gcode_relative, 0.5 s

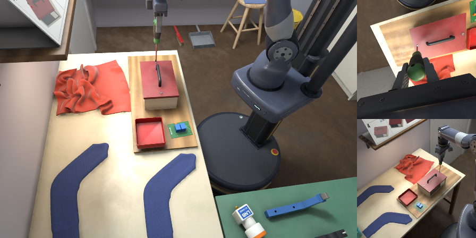R 410 -329 284, 2 -1 -100, 38 93 -1, 32. Base. Camera 857 418 843, -38 -47 -80, -83 55 8

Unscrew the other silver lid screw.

G91 G1 X0.6 Y-1.9 Z-6.1 A-0.5 B0.9 C33.3 S0.7
